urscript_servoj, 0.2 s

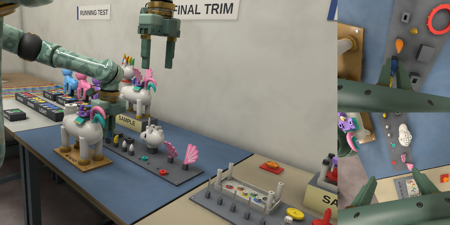R joints 122 40 -107 100 -104 104 -62, 481 -193 302, 0 0 -100, 100 -7 0, 76. L joints 76 10 -91 75 101 -96 1, 493 20 41, 0 0 -100, 100 -7 0, 12. Torso joints 339. Base. Camera -50 -652 355, 77 59 -25, 62 -78 8
servoj([2.1233, 0.6948, -1.8660, 1.7514, -1.8220, 1.8181, -1.0773]) # right
rq_move(78) # right
servoj([1.3290, 0.1765, -1.5941, 1.3020, 1.7542, -1.6722, 0.0246]) # left
rq_move(226) # left
set_torso([0.339])
set_base([0.000, 0.000, 0.0000])

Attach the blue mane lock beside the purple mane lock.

servoj([2.1237, 0.6953, -1.8658, 1.7527, -1.8220, 1.8182, -1.0764]) # right
servoj([1.3724, 0.1976, -1.5906, 1.3695, 1.8048, -1.7164, 0.0817]) # left
rq_move(254) # left
set_base([0.000, 0.000, 0.0002])
